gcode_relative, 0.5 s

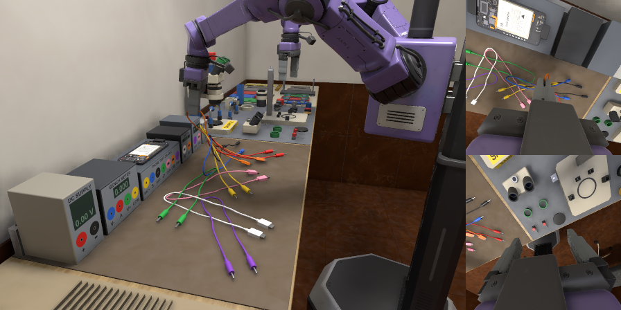R 478 -106 230, 0 0 -100, 0 -100 0, 94. L 564 364 183, 12 5 -99, 42 -91 0, 2. Base. Camera -35 1086 412, 50 -78 -37, -84 -54 0

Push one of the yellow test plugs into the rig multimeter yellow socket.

T2 G91 G1 X-1.3 Y0.5 Z94.4 A-0.5 B1.5 C0.0 S0.0
